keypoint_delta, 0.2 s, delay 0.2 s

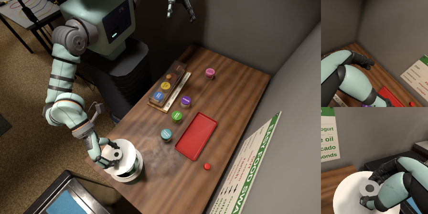R -165 529 141, 58 82 1, 0 0 -100, 28, tips 12 18 104, 18 60 105, 3 59 105. L 60 326 556, 16 51 -85, -88 -32 -36, 81, tips 13 10 103, 18 -89 104, 3 -89 105. Camera 778, -3 86 52, 100 4 0

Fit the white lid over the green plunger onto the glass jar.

R501520498499502486499502515t502518495i498487496m500493497 L499500500
